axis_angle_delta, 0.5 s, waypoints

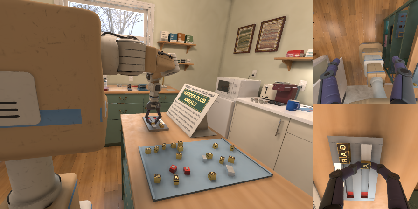R 427 -478 36, 0 0 -100, 0 100 0, 18, tips 0 -18 145, 0 17 146. L 400 89 281, 0 0 -100, 0 -100 0, 126, tips 0 75 146, 0 -74 147. Base. Camera -433 -235 416, 92 -28 -27, -28 -96 6

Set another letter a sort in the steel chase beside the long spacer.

right position: -0.3 0.0 -0.5; rotation: 0.32 -0.92 -0.23 0.1; gripper: 0.4; thumb: 0.0 0.4 -0.1; index: 0.0 -0.7 -0.2
left position: 0.0 0.0 0.0; rotation: -0.73 -0.67 0.14 0.1
base: 0.0 0.0 0.0
